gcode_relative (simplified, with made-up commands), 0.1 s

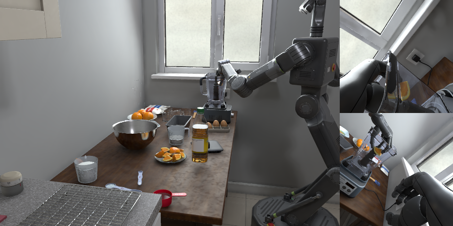R 387 -290 297, 46 4 -89, 81 39 44, 31, tips 15 23 124, 21 70 126, 4 70 125, -13 71 121, -27 72 109. L 601 -77 287, 39 -23 -89, -33 87 -37, 37, tips 16 -19 124, 24 -72 125, 6 -71 125, -10 -41 59, -22 -40 53. Base. Camera -473 1813 653, 61 -75 -26, -78 -63 -1

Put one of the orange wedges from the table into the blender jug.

T1 G91 G1 X0.0 Y0.0 Z0.0 A0.0 B0.0 C0.0 S31.1
T2 G91 G1 X0.3 Y0.0 Z-0.1 A0.0 B0.0 C0.0 S22.2
T2 M100 (thumb) -0.7 2.4 0.5
T2 M100 (ring) 0.2 0.2 1.2
